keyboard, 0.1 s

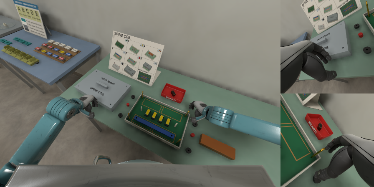R 302 590 290, 0 100 0, 11 0 99, 70, tips 15 4 124, 23 89 126, 7 89 125. L -253 540 295, 0 100 0, -1 0 -100, 34, tips 15 -22 124, 24 -71 125, 7 -71 125. Base. Head 0 53. Camera 668, 0 80 60, 100 0 0

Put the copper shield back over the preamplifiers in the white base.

L> x1 B 3 8 -2.5
